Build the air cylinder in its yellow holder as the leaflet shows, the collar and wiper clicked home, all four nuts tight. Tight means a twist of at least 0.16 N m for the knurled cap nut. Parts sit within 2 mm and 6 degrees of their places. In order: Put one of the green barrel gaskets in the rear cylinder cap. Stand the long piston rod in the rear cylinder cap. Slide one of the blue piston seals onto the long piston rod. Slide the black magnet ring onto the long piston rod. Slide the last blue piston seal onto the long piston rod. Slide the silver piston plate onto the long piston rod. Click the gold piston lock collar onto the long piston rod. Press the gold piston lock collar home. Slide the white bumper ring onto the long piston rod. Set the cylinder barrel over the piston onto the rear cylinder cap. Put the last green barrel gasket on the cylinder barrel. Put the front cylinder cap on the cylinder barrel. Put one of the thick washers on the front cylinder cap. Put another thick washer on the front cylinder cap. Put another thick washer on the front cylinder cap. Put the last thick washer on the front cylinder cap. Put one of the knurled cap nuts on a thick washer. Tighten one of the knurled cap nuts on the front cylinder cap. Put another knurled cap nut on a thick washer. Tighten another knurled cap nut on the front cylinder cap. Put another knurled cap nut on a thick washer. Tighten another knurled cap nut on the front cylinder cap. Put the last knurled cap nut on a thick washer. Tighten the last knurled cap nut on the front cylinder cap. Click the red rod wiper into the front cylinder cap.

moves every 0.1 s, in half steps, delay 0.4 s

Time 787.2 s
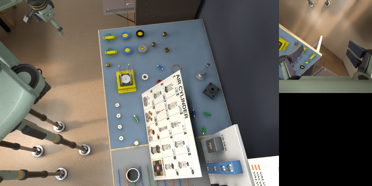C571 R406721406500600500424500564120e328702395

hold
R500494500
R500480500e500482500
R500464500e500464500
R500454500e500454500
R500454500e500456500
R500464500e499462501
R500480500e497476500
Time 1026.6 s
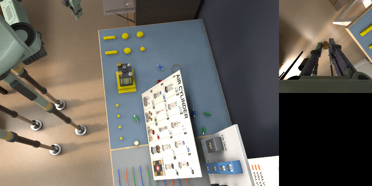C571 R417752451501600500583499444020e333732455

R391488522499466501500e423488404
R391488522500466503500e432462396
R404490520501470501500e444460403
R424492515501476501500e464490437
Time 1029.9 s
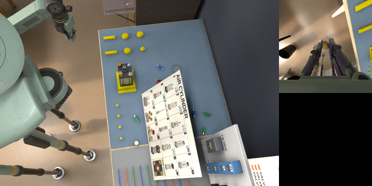C571 R424747405500600500595500468019e348727379

B495455469
B495454468
B496455468
B496457470
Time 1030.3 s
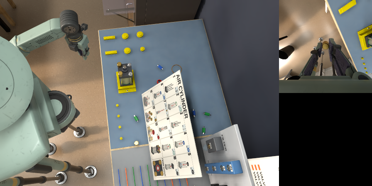C571 R441747381500600500591500459019e362727362

B496460472
B496461473
B497463474
B497466476
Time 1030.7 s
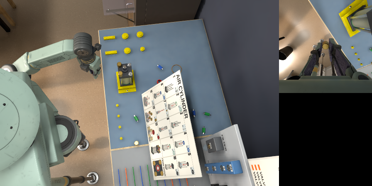C571 R455747357500600500587500451019e375727345

B497468478
B497471480
B498473482
B498476483
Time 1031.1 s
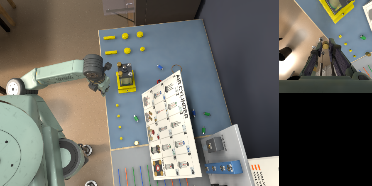C571 R465747335500600500583500444019e385727329

B499480486
B499484489
B499488492
B499491493
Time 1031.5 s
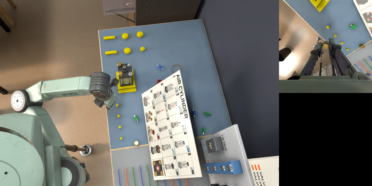C571 R472747318500600500580500440019e390727318

B499494496
hold
hold
hold
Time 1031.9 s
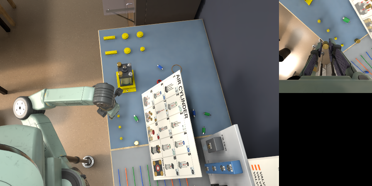C571 R474747311500600500578500438019e393727312

hold
hold
R507492516500482500500
R516484535500460500500e504458501
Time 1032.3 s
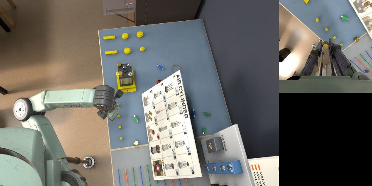C571 R474747311500600500578500438019e393727311

R526476554500438500500e506420497
R533470566500422500500e503382486
R534464576500412500500e513364479
R536462580501408499500e528392486
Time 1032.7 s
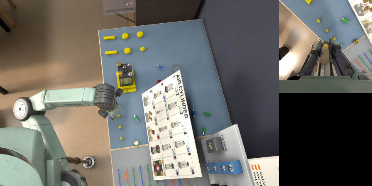C571 R476746314500600499586500449019e394723312

R537462582504406499500e542428500
R539462583503404500500
R539462580503406500500e558466515
R539462580503404500500e564484521
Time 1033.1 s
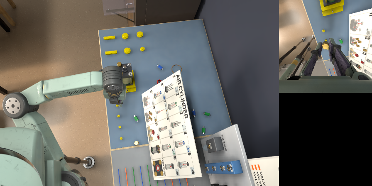C571 R483739329500600498600501506019e398699309

R537466576501410499500e564492521
R533470572500418500500e562494519
R524486552501440501500e547496513
R514504531501462501500
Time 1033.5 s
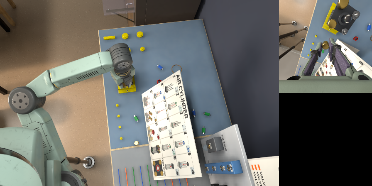C571 R490731346500600499573501568019e410692312

R507508513503482500500
hold
R500500500
hold
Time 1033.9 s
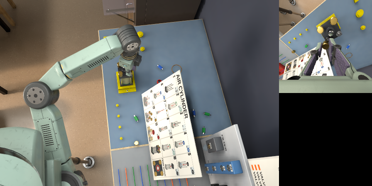C571 R496728358500600499534501594019e420691315

hold
R499502501
R496506501
R497514500
R499520499
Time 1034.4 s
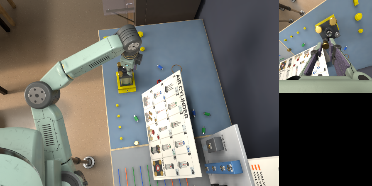C571 R496728358500600500533500594019e420691315

R500522500
R499518501
R500510500
R500504500
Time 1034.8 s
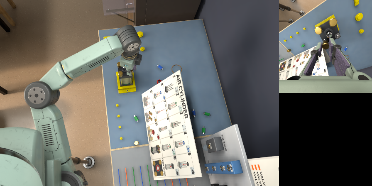C571 R495732358500600500534500594019e419692316

hold
hold
R500502500500550500500
R501502499500600500500
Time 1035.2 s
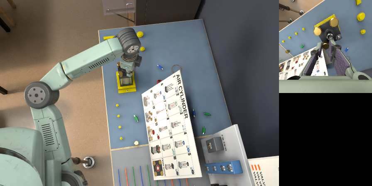C571 R495733358500600500534500594019e418693316

R501502499500620500500
R501502499499624499500
R501502499499628499500e500510503
R501502499499628499500e500500500
R501502499501628499500
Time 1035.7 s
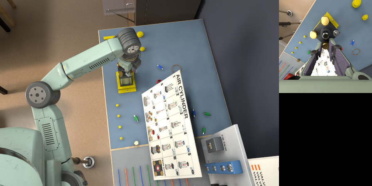C571 R495733358500600500584500554019e418696317

R501502499501626499500e500496500
R500500497500624500500
R500500497500622500500
R499500499500624500500e500500500
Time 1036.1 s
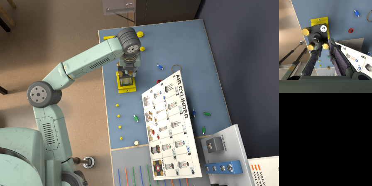C571 R495733358500600500597500477019e419698318

R500500500499626499500e500492497
R499500499500626500500
R499500499500614500500e499494499
R499500499500576500500
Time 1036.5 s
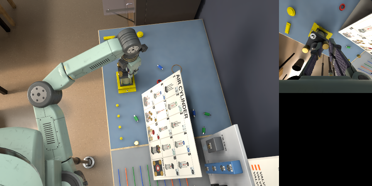C571 R495733358500600500532500405019e419698318

R499500499500528500514e499488496
R499500499500504500505
R500500500
hold
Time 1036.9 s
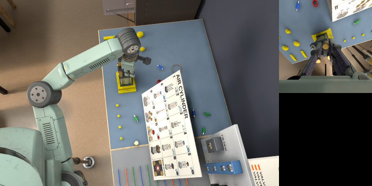C571 R495733358500600500469500405019e418697317

R501496501500492500500
R500478500499450501500
R500460500499404501500
R500468500500382500500e507472490
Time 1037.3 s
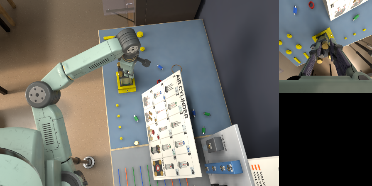C571 R495734358500600500467500406025e418696317

R500488500500376500500e501490496
R500500500500378500500e501500501
R500500500499376501500e501502501
R500500500499374501500e500500500
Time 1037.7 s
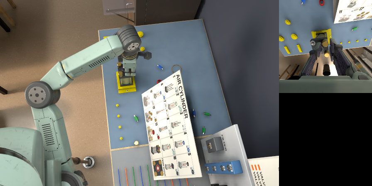C571 R495728358500600500523500403025e420691315

R500500500500374500500e500500500
R500500500501376501500e500500500
R500502500500376500500e501500501
R500512500499374501500e497500500
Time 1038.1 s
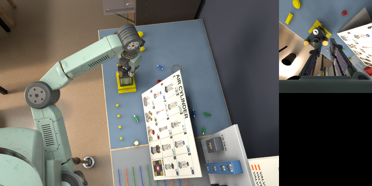C571 R495728358500600499594499467025e420691315

R500522500499376501500e497508503
R500528500500376500500e493502499
R500528500500384500500e491496494
R499516499500424500500
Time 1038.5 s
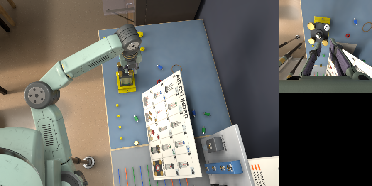C571 R495729358500600499585500553025e419691315

R500506500500470500488
R500500500500498500500
R500500500500508500500
hold
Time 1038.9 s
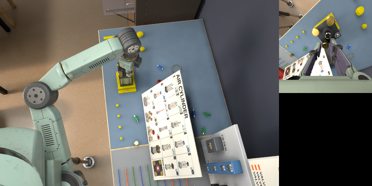C571 R495734358500600500536500593025e418691315

hold
R500498500500550500500
R500498500500600500500
R500498500500620500500
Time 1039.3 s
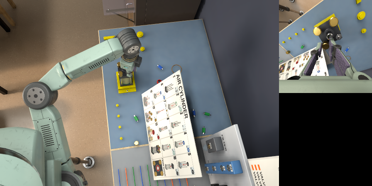C571 R495734358500600500536500593020e418691315

R500498500501622499500
R500498500500624497500
R500498500499624499500
R500498500500622500500e501502501
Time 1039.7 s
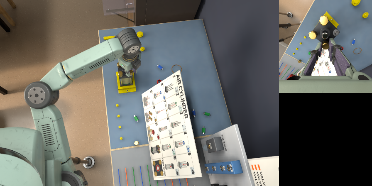C571 R495734358500600500580500560019e418694316

R500498500501622499500
R500498500501624499500
R501498499500624500500e497498497
R501498499500624500500e499490496
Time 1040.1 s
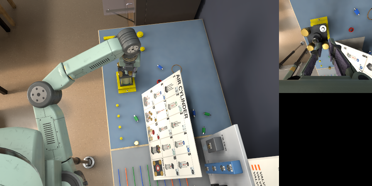C571 R495734358500600499594500465019e419698318

R500498500499624499500
R500498500499626499500e500498500
R500498500500622500500e496494496
R501498499501624499500
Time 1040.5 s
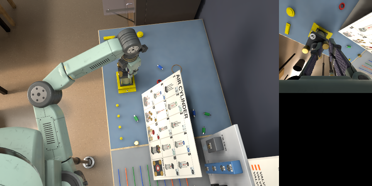C571 R495734358500600500531500405019e418697318

R501498499500616500500e500494497
R499498499500574500500
R499498499500528500514e497486494
R500498500499504499505
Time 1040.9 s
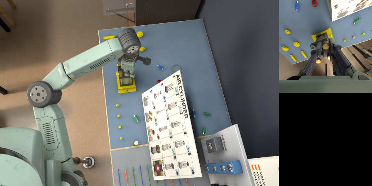C571 R495734358500600500446500416019e419698318

R500498500
R500500500500500500500
R500500500500492500500
R500490500500450500500
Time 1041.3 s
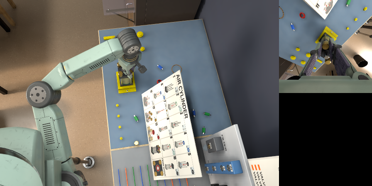C571 R495734358500600500429500430028e418696317

R499478501500404500500
R500472500499382501500
R500472500499374501500e508482494
R500482500499374501500e506498500
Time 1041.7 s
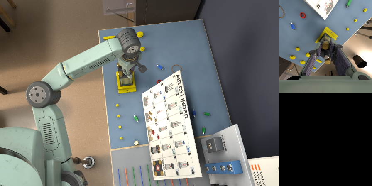C571 R495732358501600500447500415025e418695317

R500494500500374500500e501502501
R500500500501376501500e499498499
R500500500501374501500e500500500
R500500500499376501500e501502501
